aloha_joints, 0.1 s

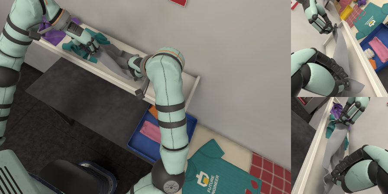R joints 124 50 -59 58 146 -107 11, 555 -96 1325, 16 -1 -99, 38 92 6, 0, tips 12 41 101, 17 47 105, 3 44 103. L joints 118 44 -40 52 144 -122 9, 556 100 1325, 17 -2 -99, -22 97 -6, 0, tips 14 -37 102, 18 -48 105, 3 -48 104. Torso joints 215. Base. Camera 268 -220 1776, 45 11 -89, 46 -88 12
[2.062, 0.771, -0.707, 0.900, 2.518, -2.126, 0.164, 0.00, 0.014, -0.037, 0.102, 0.018, -0.048, 0.105, 0.003, -0.048, 0.104, 2.165, 0.881, -1.025, 1.009, 2.548, -1.865, 0.185, 0.00, 0.012, 0.041, 0.101, 0.017, 0.047, 0.105, 0.003, 0.044, 0.103, 0.215, 0.000, 0.000, 0.000]

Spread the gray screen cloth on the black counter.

[2.082, 0.829, -0.708, 1.011, 2.518, -2.109, 0.242, 0.00, 0.015, -0.049, 0.097, 0.017, -0.037, 0.101, 0.003, -0.044, 0.102, 2.213, 0.927, -1.042, 1.088, 2.553, -1.851, 0.229, 0.00, 0.015, 0.050, 0.097, 0.017, 0.036, 0.100, 0.004, 0.042, 0.102, 0.216, 0.000, 0.000, 0.000]
